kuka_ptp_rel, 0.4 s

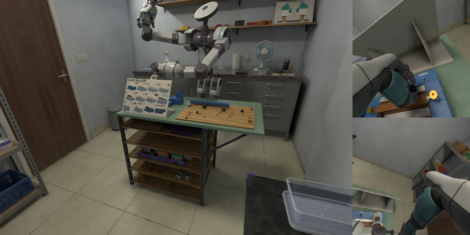R joints 113 47 -57 104 -104 106 -131, 650 -221 1494, 0 0 -100, 100 0 0, 119, tips 21 -14 152, 30 130 154, 6 130 155. L joints 70 1 -75 81 18 -106 99, 699 -173 916, 0 1 -100, -82 -57 0, 25, tips 21 -36 153, 34 -80 154, 9 -81 154. Torso joints 544. Base. Camera 1834 1043 1395, -70 -58 -41, -63 78 -4

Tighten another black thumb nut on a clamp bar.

R: PTP_REL {A1 -0.01, A2 0.05, A3 0.02, A4 0.01, A5 0.02, A6 -0.01, A7 -0.02}
L: GRIP(21.7)
L: SET_thumb({thumb_x 0.1, thumb_y -3.5, thumb_z 0.0})
L: SET_index({index_x 0.0, index_y 1.5, index_z 0.0})
L: SET_middle({middle_x 0.0, middle_y 2.0, middle_z 0.0})
